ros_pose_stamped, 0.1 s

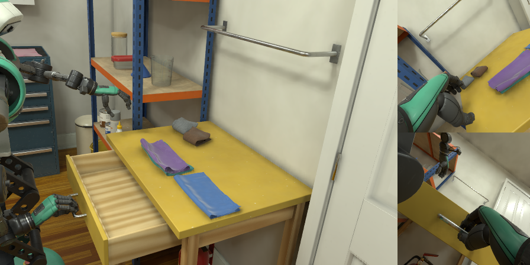R 238 -233 765, 89 12 -43, 43 7 90, 0, tips 16 38 123, 21 54 125, 3 52 125, -12 52 122, -28 53 109. L 501 56 1005, 42 -6 -90, -89 14 -43, 60, tips 15 -9 125, 21 -84 126, 4 -84 125, -12 -85 122, -28 -86 109. Base. Camera 73 -1345 1515, 47 80 -38, 87 -48 7
right_pose: {position: {x: 0.2382, y: -0.2330, z: 0.7645}, orientation: {x: 0.552, y: 0.642, z: 0.398, w: 0.353}}
right_gripper: {position: 0.0000}
right_thumb: {thumb_x: 0.0155, thumb_y: 0.0381, thumb_z: 0.1233}
right_index: {index_x: 0.0205, index_y: 0.0541, index_z: 0.1248}
right_middle: {middle_x: 0.0033, middle_y: 0.0516, middle_z: 0.1246}
right_ring: {ring_x: -0.0121, ring_y: 0.0524, ring_z: 0.1216}
right_little: {little_x: -0.0280, little_y: 0.0529, little_z: 0.1088}
left_pose: {position: {x: 0.5014, y: 0.0560, z: 1.0053}, orientation: {x: -0.636, y: 0.740, z: -0.166, w: 0.143}}
left_gripper: {position: 0.0598}
left_thumb: {thumb_x: 0.0148, thumb_y: -0.0093, thumb_z: 0.1245}
left_index: {index_x: 0.0210, index_y: -0.0842, index_z: 0.1258}
left_middle: {middle_x: 0.0035, middle_y: -0.0841, middle_z: 0.1251}
left_ring: {ring_x: -0.0124, ring_y: -0.0848, ring_z: 0.1217}
left_little: {little_x: -0.0278, little_y: -0.0865, little_z: 0.1089}
base: {forward: 0.0000, left: 0.0000, turn_left: 0.000}

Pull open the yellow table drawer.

right_pose: {position: {x: 0.2189, y: -0.2324, z: 0.7660}, orientation: {x: 0.556, y: 0.643, z: 0.398, w: 0.346}}
right_thumb: {thumb_x: 0.0192, thumb_y: 0.0728, thumb_z: 0.1044}
right_index: {index_x: 0.0196, index_y: 0.0352, index_z: 0.1157}
right_middle: {middle_x: 0.0043, middle_y: 0.0443, middle_z: 0.1206}
right_ring: {ring_x: -0.0118, ring_y: 0.0484, ring_z: 0.1190}
right_little: {little_x: -0.0264, little_y: 0.0480, little_z: 0.1071}
left_pose: {position: {x: 0.4999, y: 0.0560, z: 1.0062}, orientation: {x: -0.636, y: 0.740, z: -0.166, w: 0.143}}
left_gripper: {position: 0.0596}
left_thumb: {thumb_x: 0.0149, thumb_y: -0.0097, thumb_z: 0.1245}
left_index: {index_x: 0.0210, index_y: -0.0844, index_z: 0.1258}
left_ring: {ring_x: -0.0124, ring_y: -0.0852, ring_z: 0.1217}
left_little: {little_x: -0.0277, little_y: -0.0864, little_z: 0.1089}
base: {forward: 0.0000, left: 0.0001, turn_left: 0.000}
